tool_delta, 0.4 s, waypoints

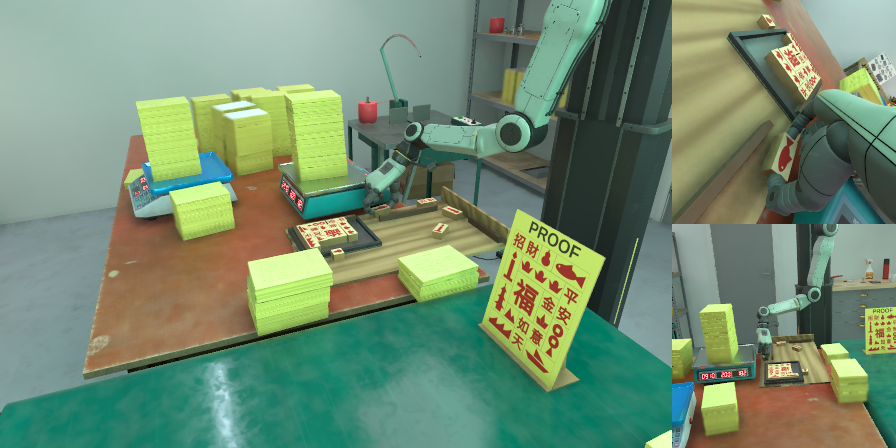R 117 633 1381, -10 98 18, -87 0 -50, 34, tips 20 20 137, 20 93 138, 8 52 80, -13 49 71. Base. Camera 1439, -2 44 90, 100 4 0

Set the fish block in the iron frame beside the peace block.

R495501474500500501486t501514497i502486496m500501497r500501497
